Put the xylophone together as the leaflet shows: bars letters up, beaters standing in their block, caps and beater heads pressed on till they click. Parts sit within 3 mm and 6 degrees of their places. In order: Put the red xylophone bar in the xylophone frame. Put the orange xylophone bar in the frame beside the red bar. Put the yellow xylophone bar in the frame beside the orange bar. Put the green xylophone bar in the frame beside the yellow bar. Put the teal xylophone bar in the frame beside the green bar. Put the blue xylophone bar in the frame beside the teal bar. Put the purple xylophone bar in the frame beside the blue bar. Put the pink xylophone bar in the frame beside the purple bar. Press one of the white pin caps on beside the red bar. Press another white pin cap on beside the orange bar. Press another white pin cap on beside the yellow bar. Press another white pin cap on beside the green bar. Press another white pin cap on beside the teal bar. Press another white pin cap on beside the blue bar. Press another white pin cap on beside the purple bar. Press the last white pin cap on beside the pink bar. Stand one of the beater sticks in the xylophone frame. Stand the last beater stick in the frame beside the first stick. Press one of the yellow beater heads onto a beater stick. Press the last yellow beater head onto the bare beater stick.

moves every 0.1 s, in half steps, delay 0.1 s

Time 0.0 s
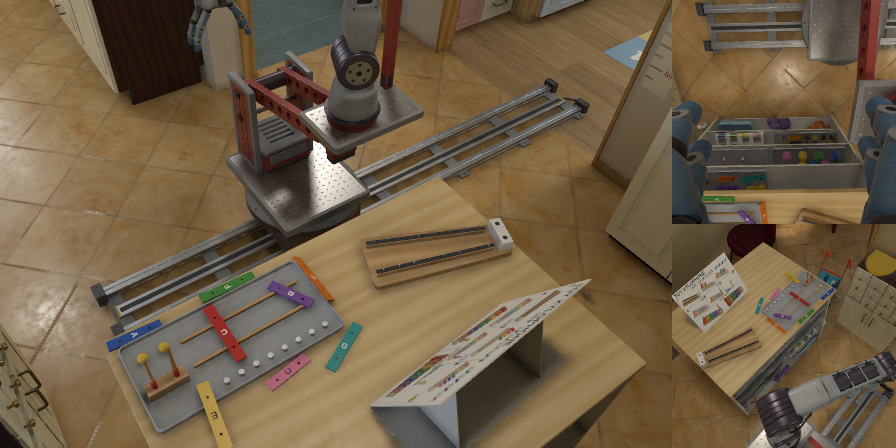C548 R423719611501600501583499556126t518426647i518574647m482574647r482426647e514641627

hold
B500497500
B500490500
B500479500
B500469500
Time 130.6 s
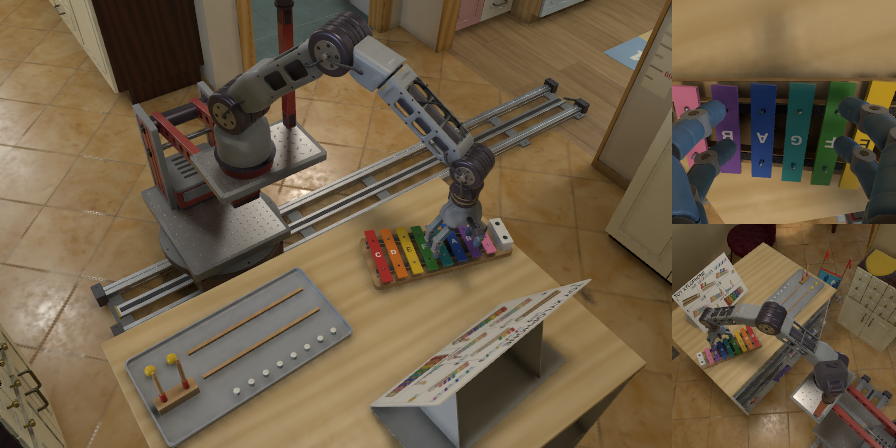C548 R568780483500600500407500464085t518447647i518549647m482548647r482452647e500674531

R439498461500484500500t500508500i500489500m500489500r500511500
R439500461500482502500t500508500i500489500m500488500r500512500
R439500459498480502500t500508500i500489500m500488500r500512500
R439502459498480500500t500508500i500488500m500488500r500512500
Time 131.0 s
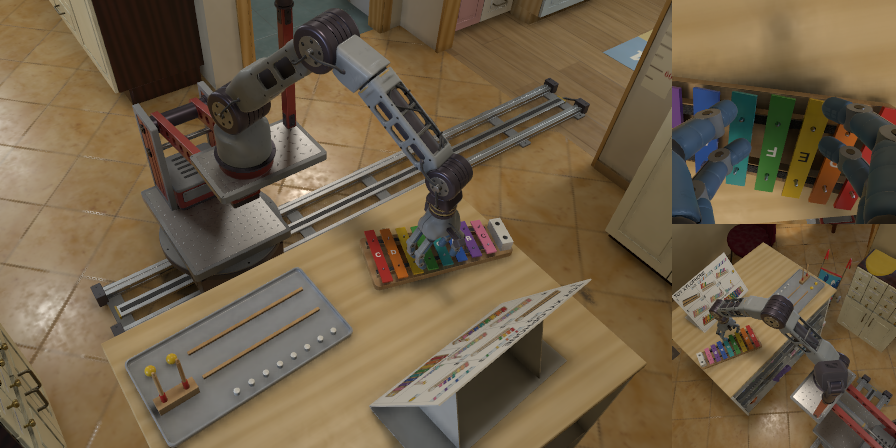C548 R555780474500600500413500451062t518458647i518535647m482534647r482466647e493671527

R439500459500480500500t500508500i500488500m500488500r500512500
R439498459500480500500t500509500i500488500m500488500r500512500
R441500460500478502500t500510500i500494500m500494500r500505500
R439500461500478502500t500511500i500494500m500494500r500505500
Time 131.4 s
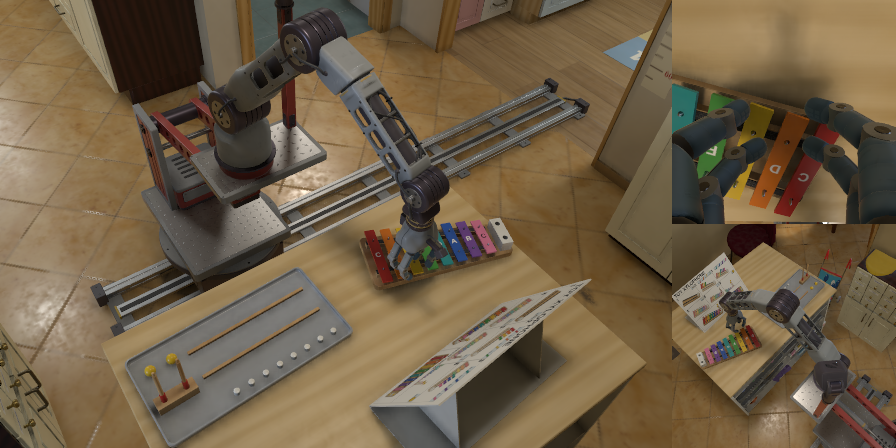C548 R542780466500600500422500438038t518469647i518522647m482521647r482479647e486668524

R439502459500480500500t500511500i500496500
R439498459500480500500t500501499i500497499m500497499r500503499
R439500461500480502500t500504498i500491497m500492497r500509497
R439500461498480500500t500502500i500499500m500499500r500501500
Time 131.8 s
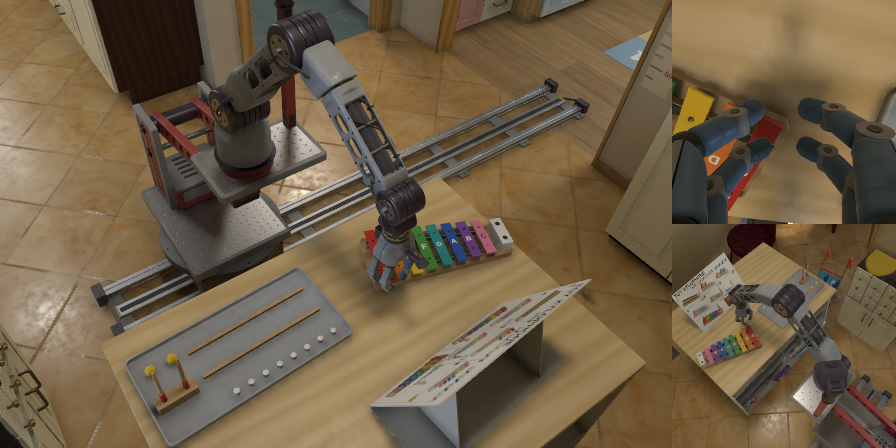C548 R527780456500600500434500425022t518478646i518515645m482515645r482485645e479667520

R439500459498480500500t500503501m500502501
R439500459500480502500t500503501
R439500459500482502500t500503499i500496499m500497499r500503499
R439500459500484500500t500502500i500501500m500501500r500499500
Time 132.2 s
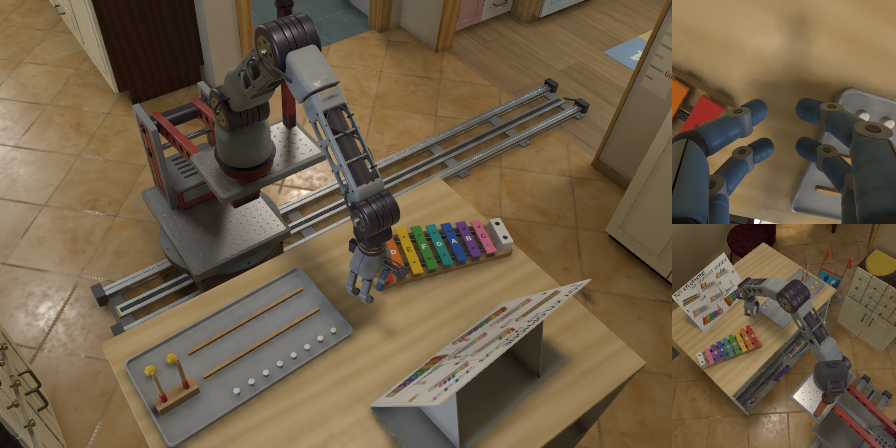C548 R514780447500600500445500416018t518482646i518516646m482516646r482484646e473667516

R441500460500486500500m500501500
R441504462500486500500
R442508464500488500500
R450514467498490502500
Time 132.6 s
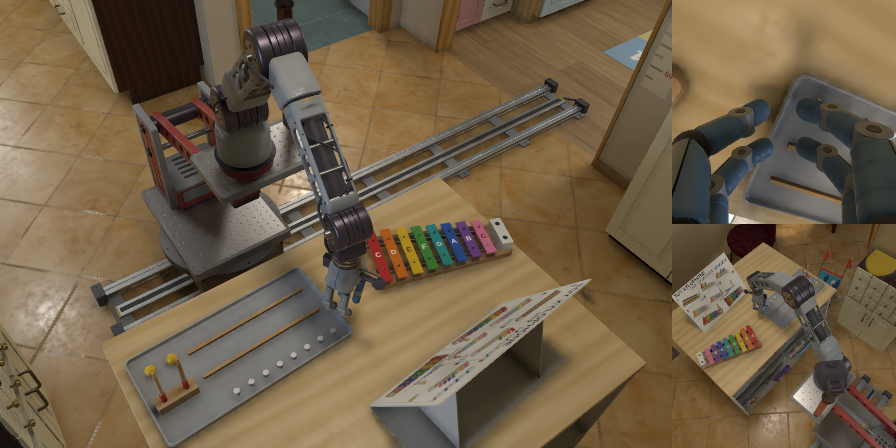C548 R502781440501600501453501412020t518482647i518518646m482518646r482482646e467668511

R461520474498492502500
R472522482
R480522487
R491512493
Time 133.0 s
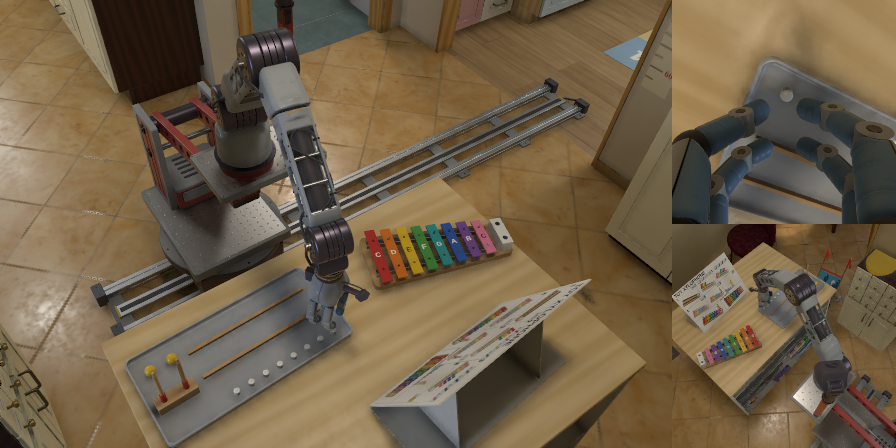C548 R496786435500600500456500410020t518482647i518518647m482518646r482482646e465670508

R498504498
hold
hold
R500510502
R500520502
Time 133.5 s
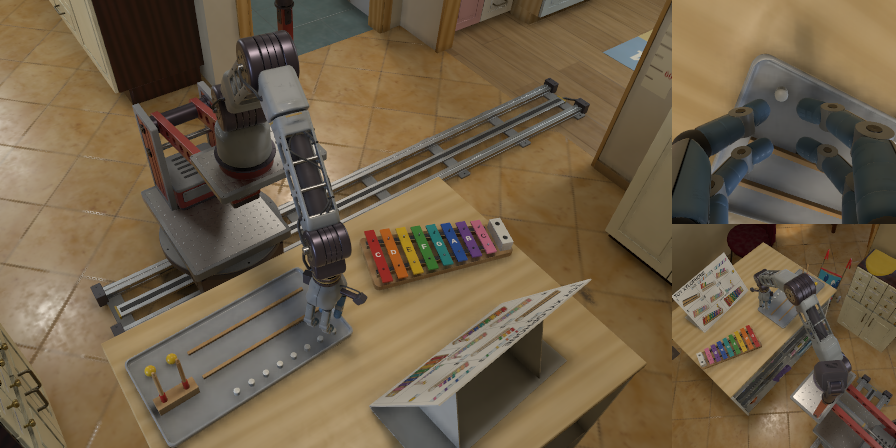C548 R495788435500600500456500410020t518482647i518518647m482518646r482482646e465671507

R500526502
R497528504
R498528502
R500526500
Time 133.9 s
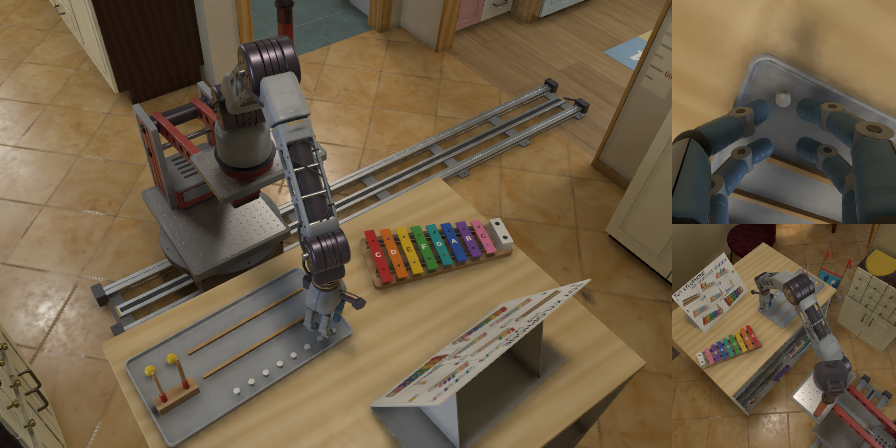C548 R495793436500600500456500410020t518482647i518518647m482518646r482482646e466673505

R500524500
R500520500
hold
R500504500
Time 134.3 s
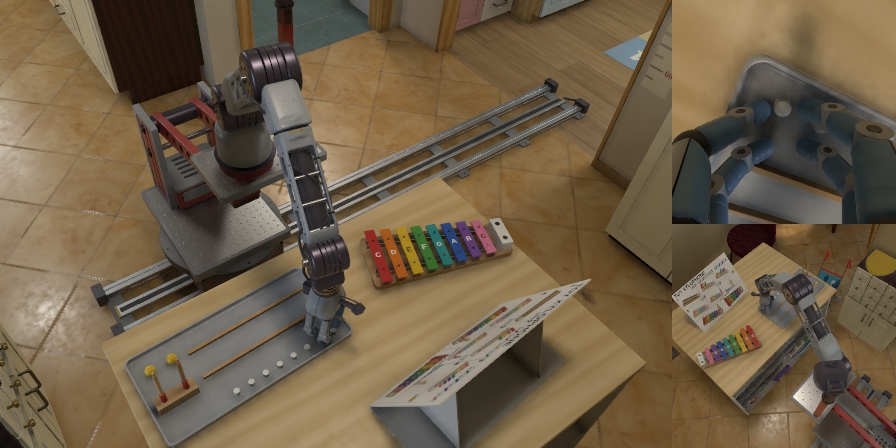C548 R495796436500600500456500410020t518482647i518518647m482518646r482482646e467674504

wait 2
Rt500504500i500497500m500497500r500502500
R500502500t500505500i500495500m500496500r500504500
Rt500505500m500496500
Rt500505500i500495500m500496500r500504500
Rt500505500i500495500m500496500r500504500
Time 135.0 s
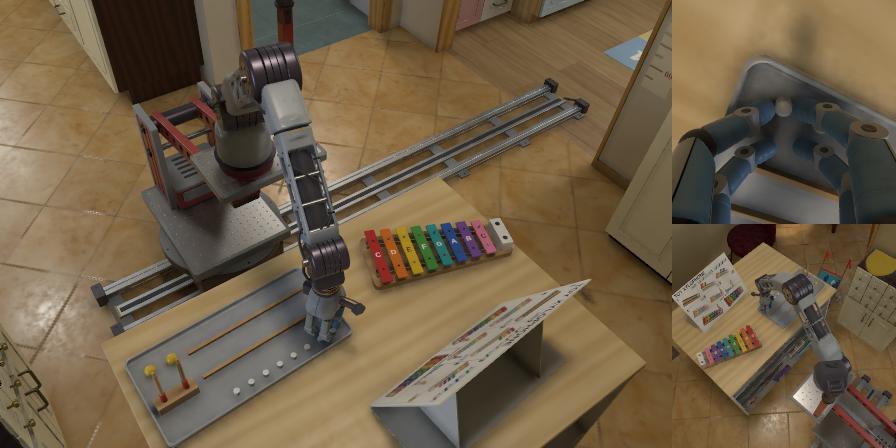C548 R495796436500600500456500410012t518486647i518514647m482514646r482486646e467674504

Rt500500499i500500499m500496501r500504501
Rt500500499i500500499m500496500r500504500
Rm500495500r500505500
Rm500494500r500505500
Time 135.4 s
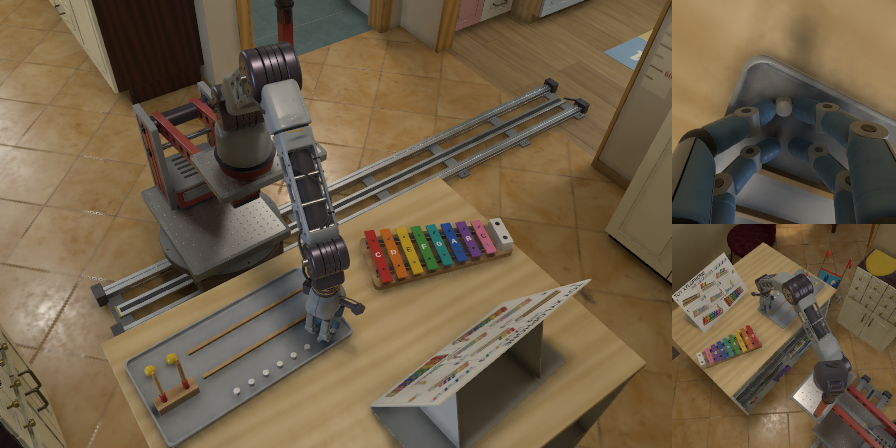C548 R495796435500600500456500410013t518486647i518515647m482509647r482491646e467674504

Rr500505500
Rt500504499i500494498m500495498r500505498
Rt500513494i500481492m500484491r500516491
Rt500520490i500471485m500474483r500526483
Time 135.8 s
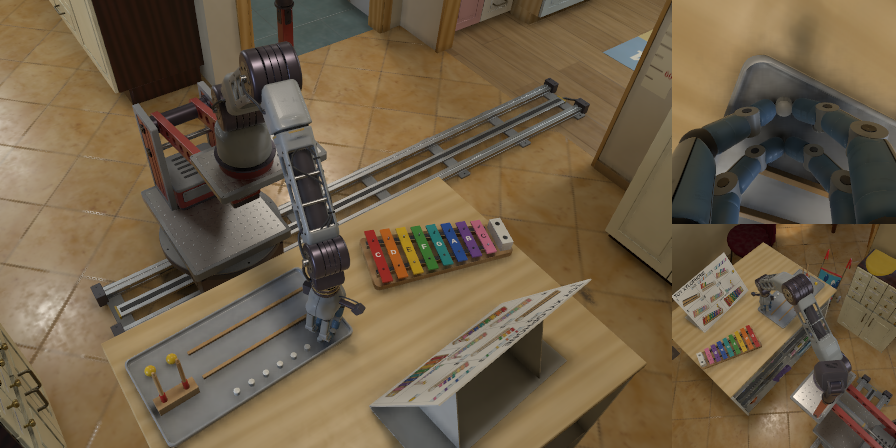C548 R495796435500600500456500410008t518488646i518512646m482505646r482495646e467674504

Rt500521489i500470483m500471481r500528481
R503482505500494500500t500515493i500479489m500480488r500520488
R506448513500484500500t500508497i500488495m500488494r500511495
R516426528500462500500
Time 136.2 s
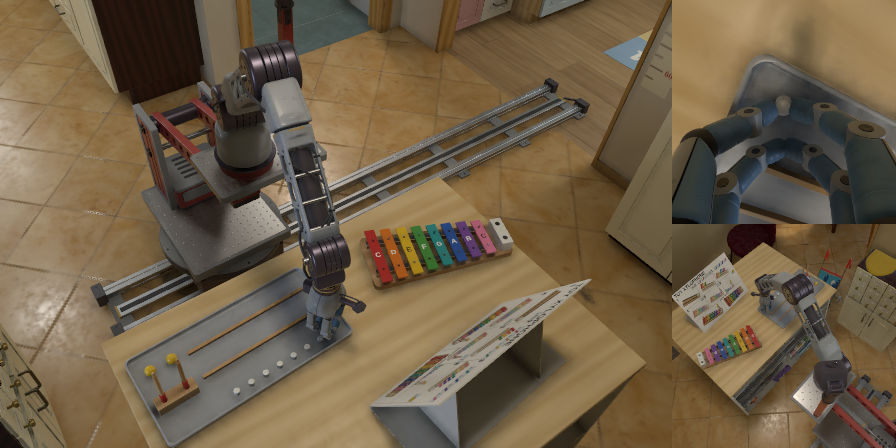C548 R496791437500600500461500408008t518488646i518512646m482505645r482495645e466672506

R527428550500434500500
R536444563500414500500t500511495i500486494m500486493r500514493
R537464570500408500500t500513494i500483492m500483491r500517491
R537482568500408502500t500515493i500480490m500480489r500520489
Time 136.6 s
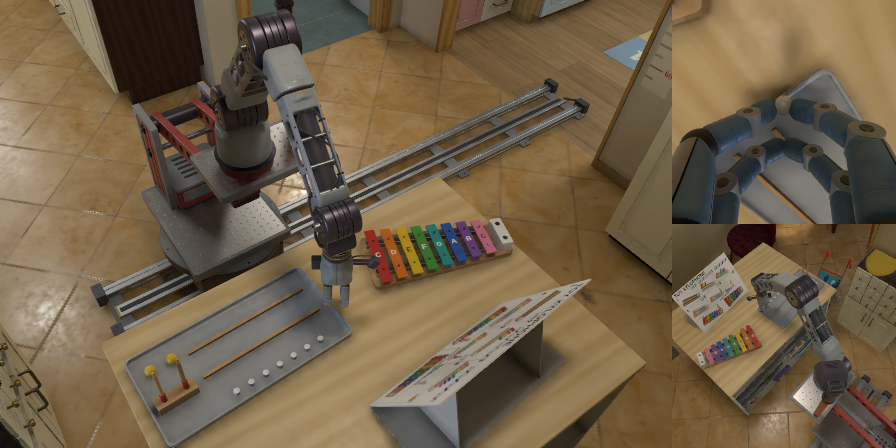C548 R503779449500600499518499402008t518488646i518512646m482505645r482495645e466662518

R537488566500408502500t500517492i500477489m500477487r500522487
R537494566502408500500t500519490i500474486m500475484r500525484
R535498565502408500500t500521489i500471484m500472482r500527482
R537500566500408500500
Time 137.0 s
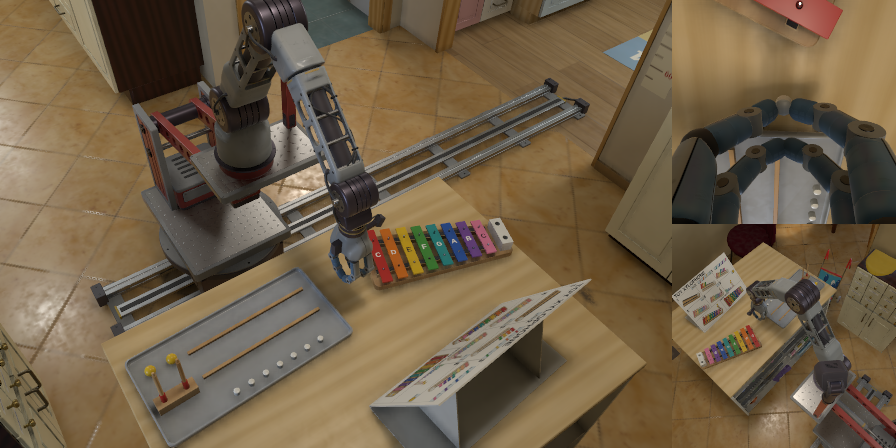C548 R511778466500600500582500443007t518489646i518512645m482505645r482495645e469658527

R539500568500406500500r500527483
R540500574500408500500
R545504583500410500500
R544508579500424500500
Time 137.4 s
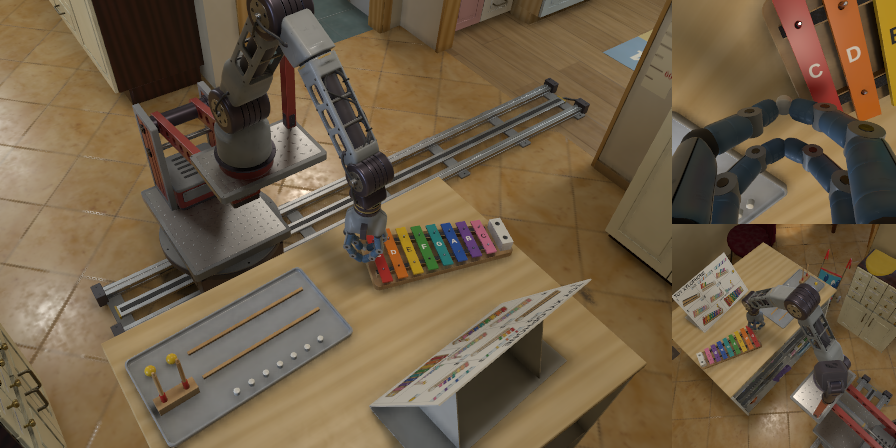C548 R519778480500600500600500500007t518489646i518512645m482505645r482495645e471655535

R537516566500452500500
R524516544502476500500t500517491i500475487m500476485r500524486
R511508520t500511495i500484493m500484492r500515492
R501502504t500508496i500488495m500488494r500511494
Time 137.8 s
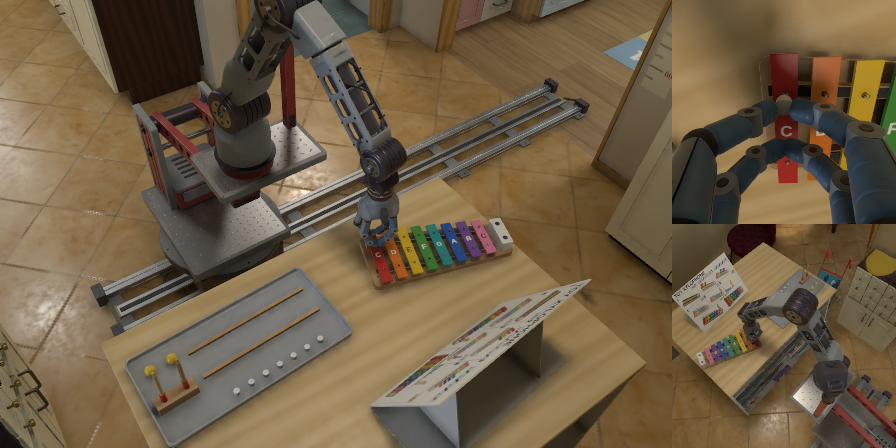C548 R525781490500600500597500524007t518489646i518512646m482505645r482495645e474655539

hold
Rr500512494
R500504498
R503510496
R503516496
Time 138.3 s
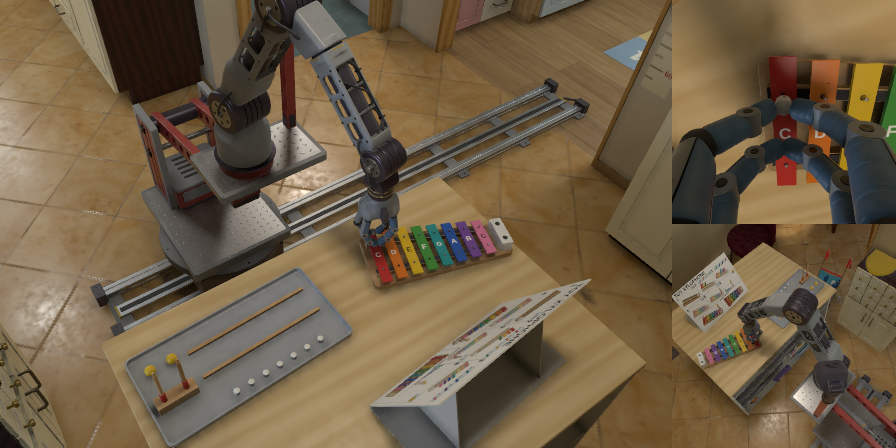C548 R525781490500600500597500524008t518488646i518512646m482505645r482494645e475655538

R500522498
R498522500
R500518500
R500512500
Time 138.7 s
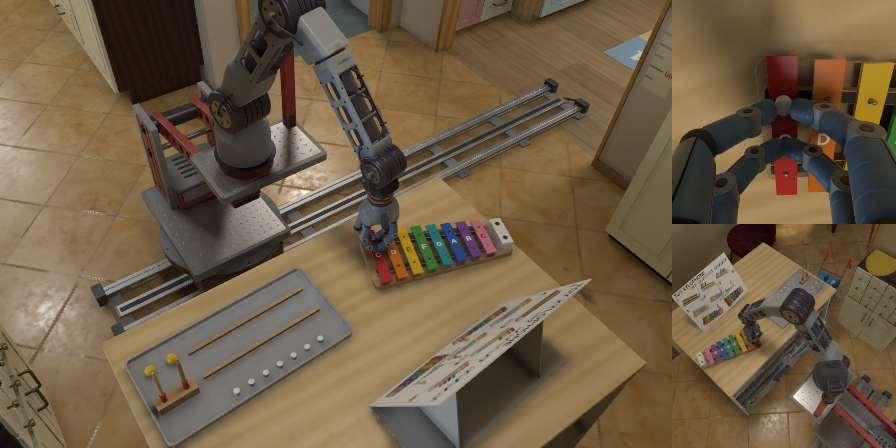C548 R525785490500600500597500524008t518488646i518512646m482505645r482494645e477657536

hold
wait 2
Rt500510496i500485494m500486493r500514493
Rt500511496r500515493
R500504500
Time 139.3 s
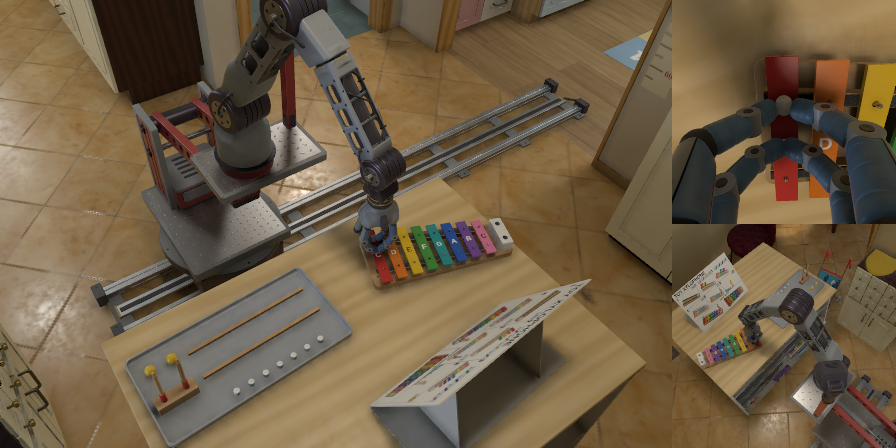C548 R525787490500600500597500524008t518488646i518512646m482505645r482494645e477657536

R500510500i500484493
R500512500
R500512500t500513494i500480491m500482490r500519490
R500514500t500516492i500477489m500478487r500522488
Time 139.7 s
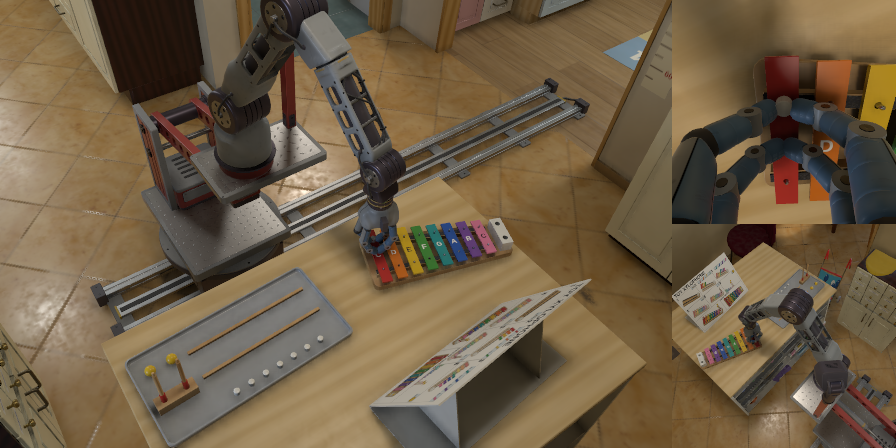C548 R525788490500600501597500524008t518489646i518512645m482505645r482494645e478658535

R500516500t500518491i500474487m500475485r500525485
Rt500521489i500471484m500472482r500528482
Rt500523487i500468481m500469479r500531479
R498510500t500524486i500466480m500468478r500532478
R498504500i500467480
R500500502
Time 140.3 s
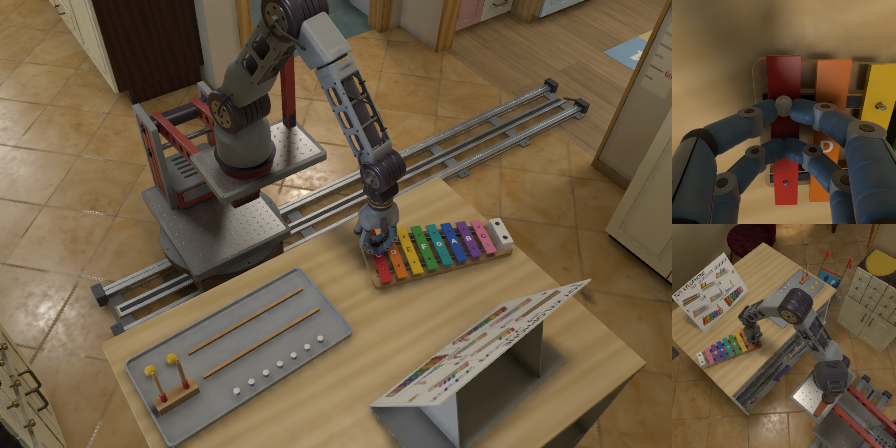C548 R525788489500600501597500524006t518489645i518512645m482504645r482495645e478658535

R500498502
R500498502
hold
Rt501522488i500465479
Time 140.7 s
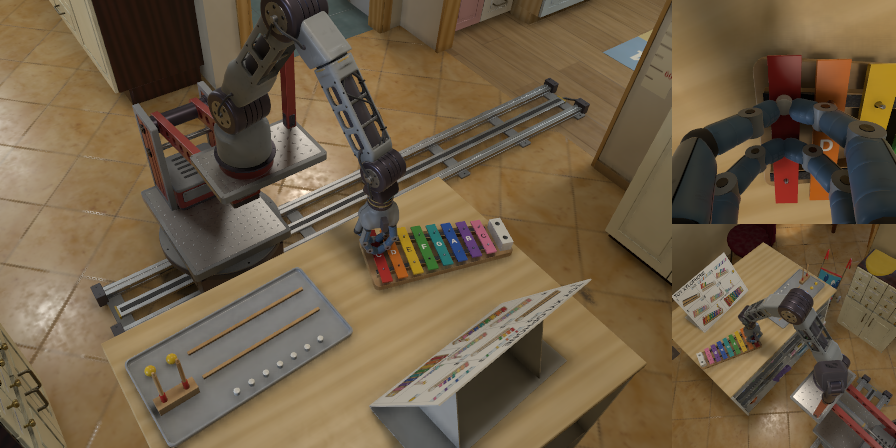C548 R525788489500600500597500524006t518490645i518512645m482504645r482495645e477658535

hold
Rt500517492i500473485m500475485r500525485
Rt500506498i500490496m500491496r500509496
Rt499500500i500499500m500500501r500500501
Rt500500499i500501500m500501500r500499500
R500500500t500500499
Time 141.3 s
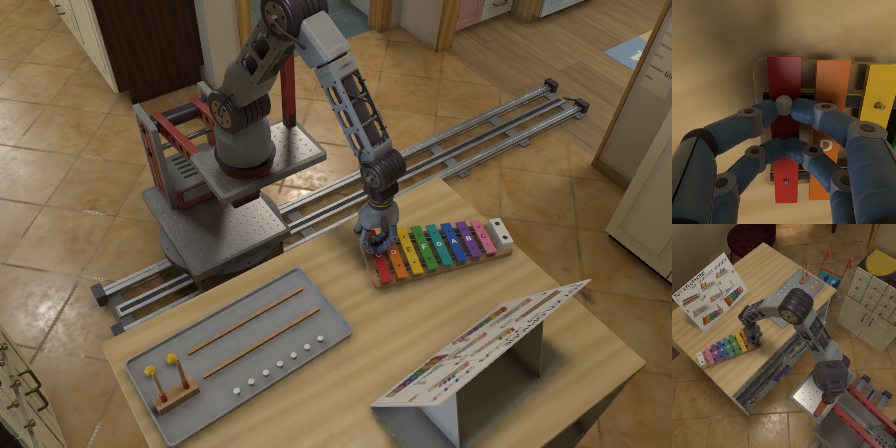C548 R525787490500600500597500524011t518487645i518514646m482507646r482493646e477657536

Rt500500499i500500499m500500499r500500499
Rt500498499i500502499m500502499r500498499
Rt501493500i500507500m500508500r500491500
Rt501491501i500508501m500512501r500489501
Rt501494501i500505501r500490501
R497496495t500498501i500501501m500507501r500494501
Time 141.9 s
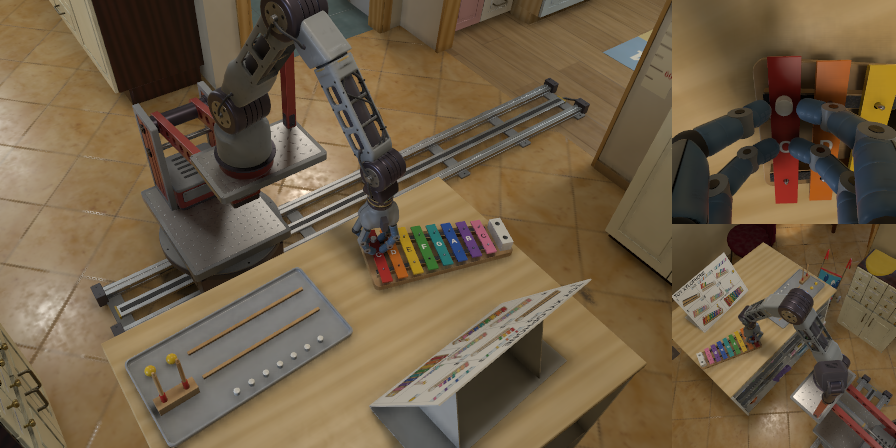C548 R525787490500600500597500524025t518480646i518521646m482516646r482484646e477658535

R487480478500508500500t500501501
R472464456500522500500
R457470433500552500500
R449486418500578500500
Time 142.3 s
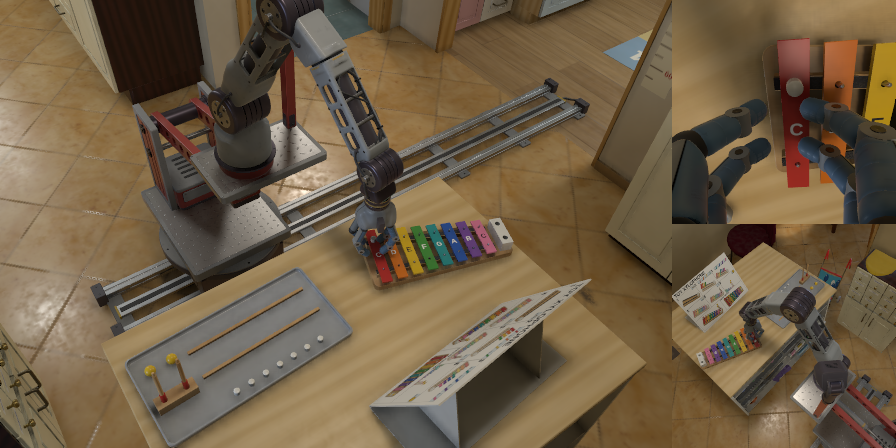C548 R521782483500600500599500511025t519480647i518521647m482520646r482480646e473656534

R449496416500590500500
R452498425500594500500
R455500431500594500500
R457500433500592500500
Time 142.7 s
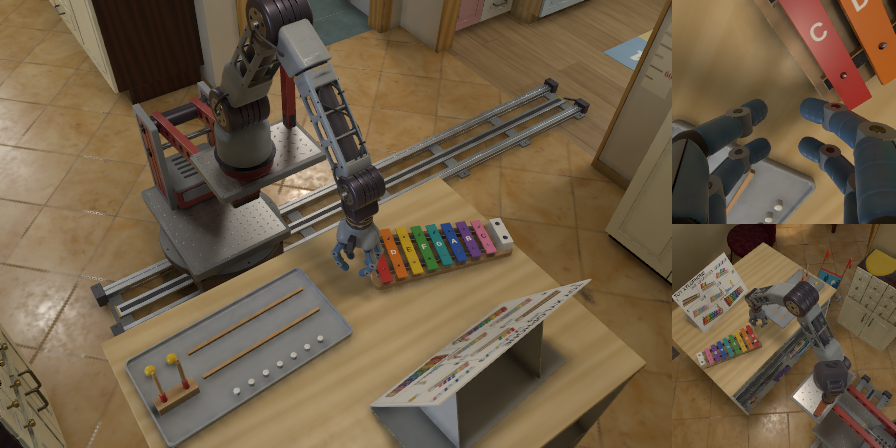C548 R510781466500600500584500446025t519480647i518521647m482520646r482480646e469659525

R459502434500592500500
R459500434500594500500
R457500432500594500500
R455502429500592500500
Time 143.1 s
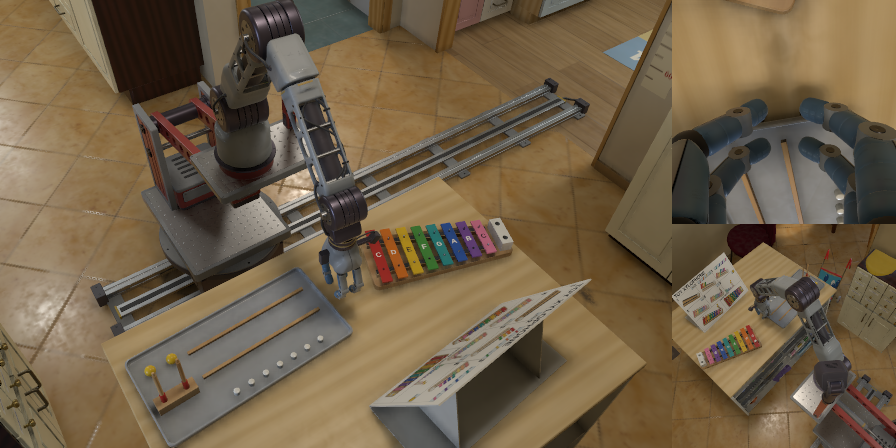C548 R501781451500600500529500404025t519480647i518521647m482520646r482480646e465663517

R452506423500590500500
R449510418500586500500
R453518427500562500500
R465524447500534502500
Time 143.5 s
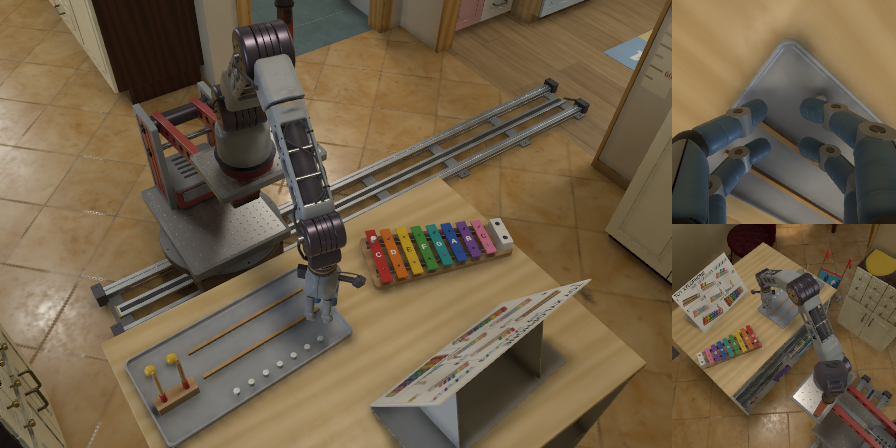C548 R491783434501600500465501406025t519480647i518521647m482520646r482480646e462670507

R482518471498516502500
hold
hold
R500500500500498500500
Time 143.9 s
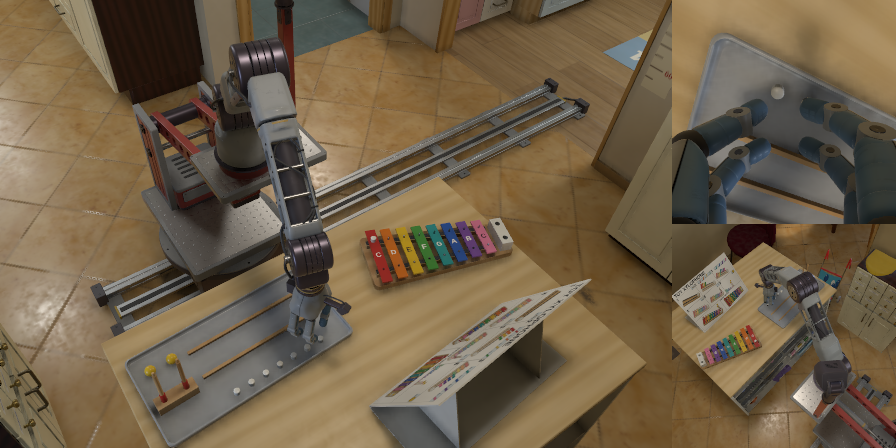C548 R487786429500600500455500410025t519480647i518521647m482520646r482480646e461672504

R500500500
hold
R502502500t500502500i500498500m500499500r500501500
R502510502t500503499i500496499m500496499r500503499
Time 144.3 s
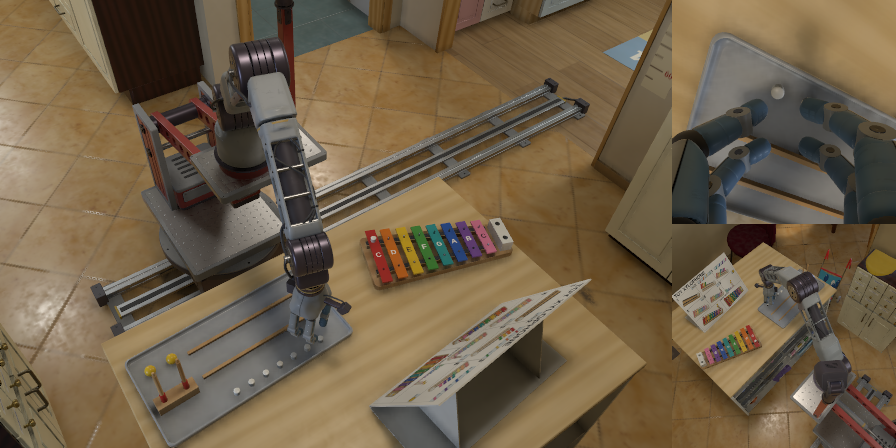C548 R487786429500600500456500410023t519481647i518520647m482520646r482480646e461672504

R503518505t500508497i500488496m500489496r500511496
R503524505t499500500i500499500m500499500r500499500
R503528505t500503499i500495498m500496499r500504499
R501530504t500497502i500505502m500505502r500496502
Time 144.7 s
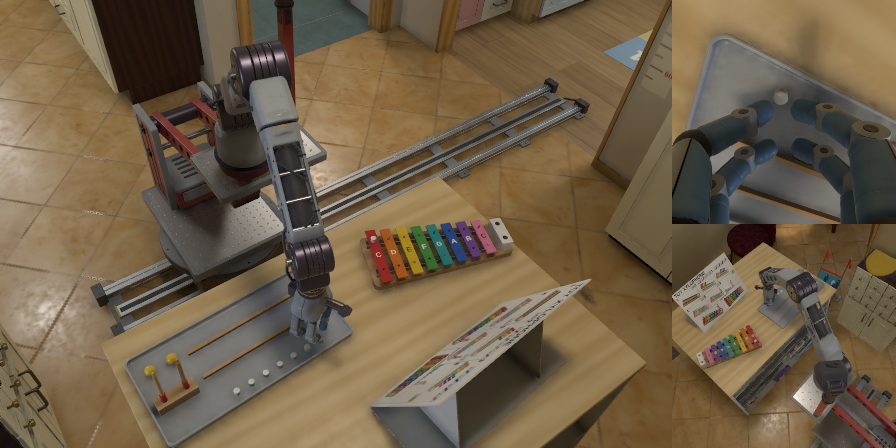C548 R488791430500600500456500410014t518484645i518514645m482515645r482484645e462674503

R500528502
R500524500t500497501
R500518500
R500510500
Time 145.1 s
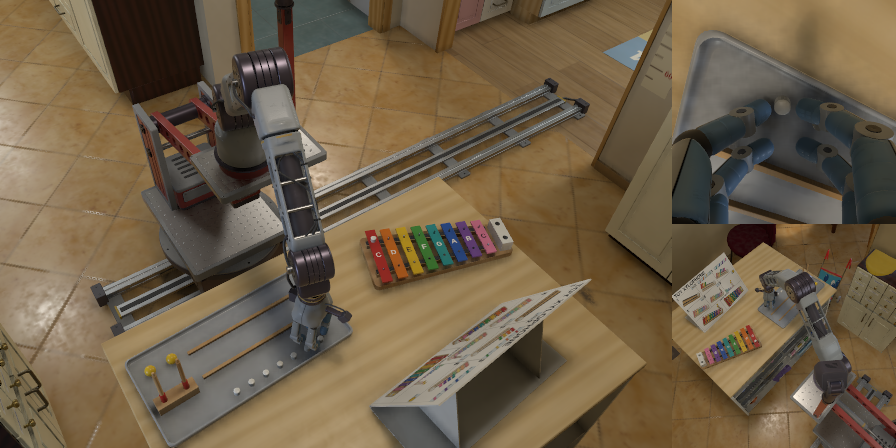C548 R488796430500600500456500410020t518482647i518518647m482518646r482483646e463676501

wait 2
Rt500503500i500497500m500497500r500502500
Rt500505500i500495500m500496500r500504500
hold
Rt500505500i500495500m500496500r500504500
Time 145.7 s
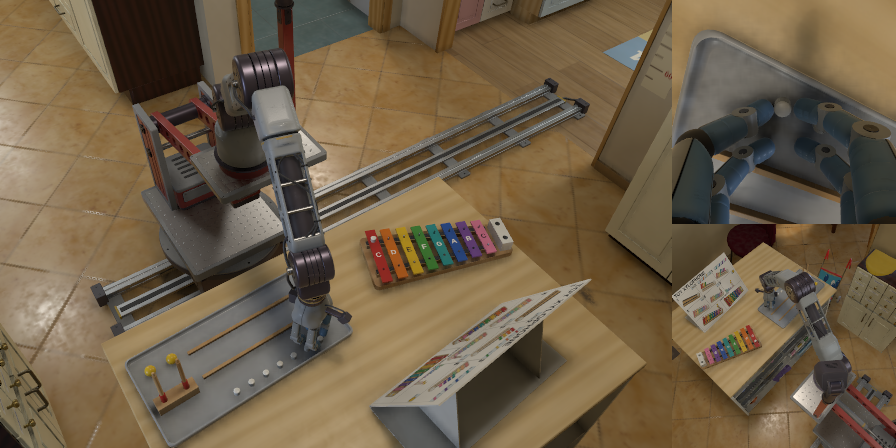C548 R488796430500600500456500410013t518486647i518514647m482515646r482485646e463676501

Rt500502500i500498500m500496500r500504500
Rt500499500i500500499m500496501r500504501
Rt500499500m500496501r500504501
Rm500495500r500505500
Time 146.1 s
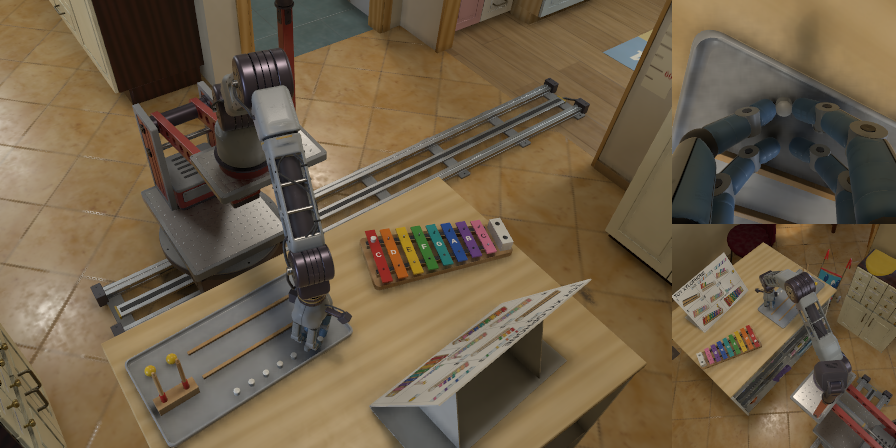C548 R488796430500600500456500410013t518485647i518514646m482511647r482490647e463676501

Ri500501501m500494500r500506500
Rt500502499i500499500m500498499r500502499
Rt500511496i500487495m500487494r500512494
Rt500519491i500475488m500476486r500523486
